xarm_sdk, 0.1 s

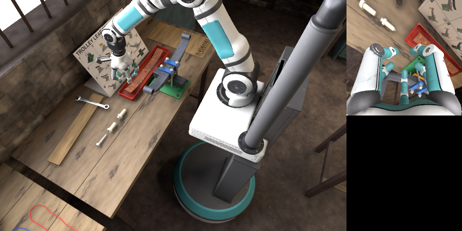R 573 40 1062, -3 1 -100, -29 -96 0, 52, tips 0 -34 147, 32 -11 147, 20 27 147, -20 28 147, -33 -10 147. Base. Camera 26 626 1923, 24 -48 -85, -90 -44 0
arm.set_servo_cartesian([572.8, 40.4, 1061.7, -179.9, 2.0, -16.6])
arm.set_gripper_position(281)
arm.move_thumb(0.0, -34.3, 146.7)
arm.move_index(32.3, -10.5, 146.6)
arm.move_middle(20.0, 27.5, 146.6)
arm.move_ring(-19.8, 27.7, 146.6)
arm.move_little(-32.6, -10.3, 146.9)
base.move(0.0, 0.0, 0.0)

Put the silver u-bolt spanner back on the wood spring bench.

arm.set_servo_cartesian([608.4, 80.0, 1059.7, -179.4, 2.2, -1.1])
arm.set_gripper_position(280)
arm.move_thumb(0.0, -34.6, 146.7)
arm.move_index(32.2, -10.2, 146.4)
arm.move_middle(19.5, 26.8, 146.4)
arm.move_ring(-19.6, 27.0, 146.4)
arm.move_little(-31.8, -10.0, 146.7)
base.move(-0.1, 0.0, 0.0)
